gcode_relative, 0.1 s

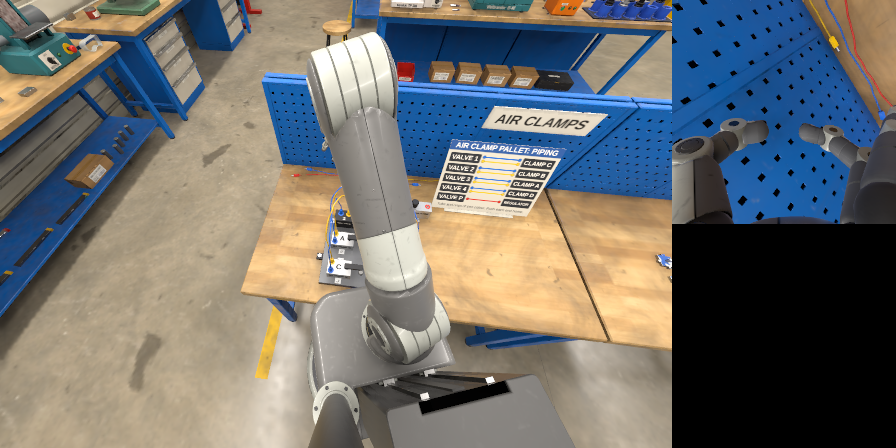R 781 -70 282, 64 -37 -68, -22 76 -61, 34, tips 0 -30 158, 30 123 158, 0 28 160, -30 125 157. Base. Camera 8 142 890, 51 -10 -85, -19 -98 0

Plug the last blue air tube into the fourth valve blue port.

G91 G1 X0.1 Y-5.6 Z-3.8 A0.8 B-0.2 C0.1 S34.5
